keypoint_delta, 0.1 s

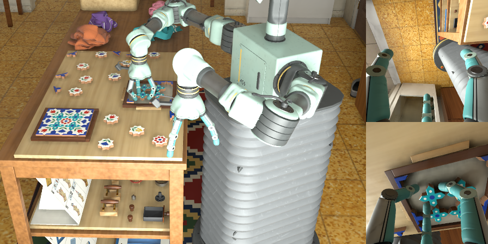R -163 983 1730, 0 100 0, 71 0 71, 49, tips 0 -27 147, 31 18 146, -31 17 147. L 20 794 1146, 0 100 0, -42 0 91, 142, tips 0 82 147, 71 -41 147, -71 -41 147. Base. Camera 1018, 1 54 84, 100 -1 0

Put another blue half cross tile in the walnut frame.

R500500500497499497503499503t500495500i500500500m501500500 L500500500500500500500500500 B500500500
